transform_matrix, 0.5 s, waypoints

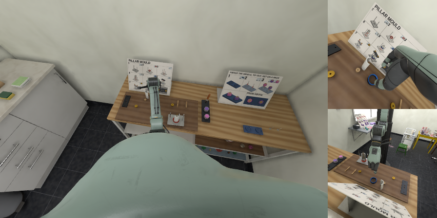R 747 -35 169, 1 4 -100, 99 -15 1, 34, tips 19 19 148, 20 93 150, 8 52 90, -14 48 80. Camera 97 -13 943, 51 -10 -86, -19 -98 0
matrix: 0.146 0.989 0.012 0.747 0.988 -0.147 0.040 -0.035 0.042 0.006 -0.999 0.169; gripper: 0.034; thumb: 0.019 0.019 0.148; index: 0.020 0.093 0.150; middle: 0.008 0.052 0.090; ring: -0.014 0.048 0.080

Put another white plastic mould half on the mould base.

matrix: -0.127 0.992 0.000 0.801 0.992 0.127 0.007 0.005 0.007 0.001 -1.000 0.158; gripper: 0.035; thumb: 0.019 0.020 0.148; index: 0.020 0.092 0.150; middle: 0.008 0.052 0.089; ring: -0.014 0.048 0.079
